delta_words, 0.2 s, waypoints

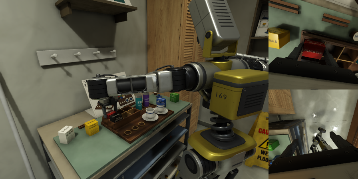R 638 304 962, 0 100 0, 81 0 -58, 110. L -170 415 781, 0 100 0, 70 0 71, 70. Base. Camera 501, -1 31 95, 100 4 0

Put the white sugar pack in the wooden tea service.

R right 0 L left 2 up 31 near 1 tipaway 0 B500500500
